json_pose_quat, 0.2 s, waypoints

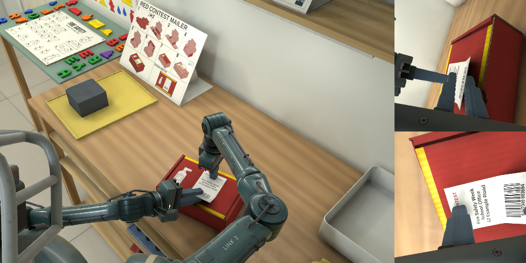R 568 -266 87, 1 0 -100, -94 35 -1, 0. L 478 -231 95, 58 -74 -33, -36 13 -93, 14. Base. Camera -193 -343 997, 71 12 -69, 17 -99 0
{"right": {"position": [0.568, -0.266, 0.087], "rotation": [0.003, -0.572, 0.820, -0.003], "gripper": 0.000}, "left": {"position": [0.478, -0.231, 0.095], "rotation": [0.133, -0.342, 0.740, -0.564], "gripper": 0.014}, "base": [0.000, 0.000, 0.000]}

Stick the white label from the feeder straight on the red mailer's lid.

{"right": {"position": [0.568, -0.267, 0.081], "rotation": [0.003, -0.571, 0.821, -0.002]}, "left": {"position": [0.466, -0.215, 0.096], "rotation": [0.131, -0.343, 0.741, -0.562]}, "base": [0.001, 0.000, 0.000]}
